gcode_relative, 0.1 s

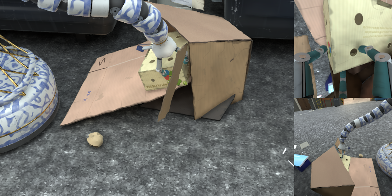R 786 -82 276, 31 35 -88, 59 66 47, 90, tips 0 -53 147, 45 27 147, -46 26 147. Camera 654 -1268 1034, 2 79 -62, 100 -5 -3

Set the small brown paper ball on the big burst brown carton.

G91 G1 X-6.6 Y1.9 Z-2.0 A0.0 B0.0 C0.0 S90.5
